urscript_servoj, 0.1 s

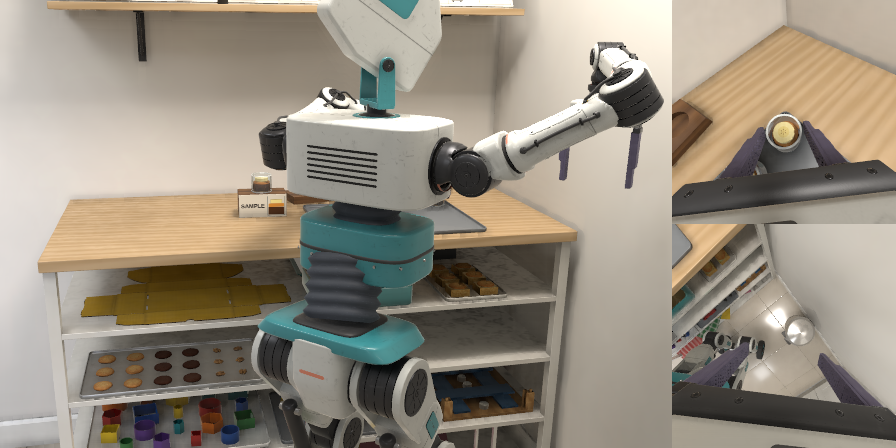R joints 2 119 19 108 125 -98 25, 340 -399 234, 0 0 -100, 0 -100 0, 128. L joints 103 15 -125 58 -94 46 58, 754 177 46, 61 7 -79, 11 -99 0, 71. Torso joints 315. Base. Camera -1274 -777 560, 81 53 -27, 55 -84 1
servoj([0.0274, 2.0851, 0.3287, 1.8776, 2.1741, -1.7149, 0.4323]) # right
rq_move(0) # right
servoj([1.7987, 0.2603, -2.1890, 1.0070, -1.6477, 0.7994, 1.0183]) # left
rq_move(114) # left
set_torso([0.315])
set_base([0.000, 0.000, 0.0000])

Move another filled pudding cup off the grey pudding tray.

servoj([1.7834, 0.2680, -2.1752, 1.0123, -1.6771, 0.7944, 1.0318]) # left
